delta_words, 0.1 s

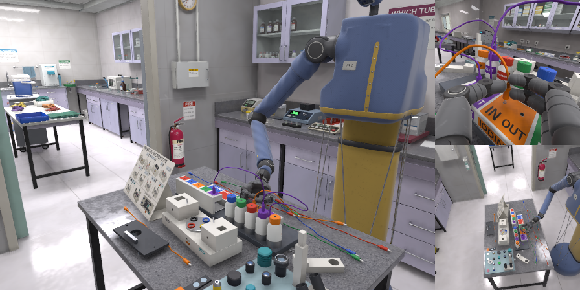R 157 586 1190, -27 5 -96, -96 -11 27, 3, tips 0 -13 158, 15 10 159, -15 14 160. Base. Camera 690, 0 27 96, 100 1 0

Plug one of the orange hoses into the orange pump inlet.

R left 1 down 2 near 1 close 3t500506496i500497498m500493497 B500500500
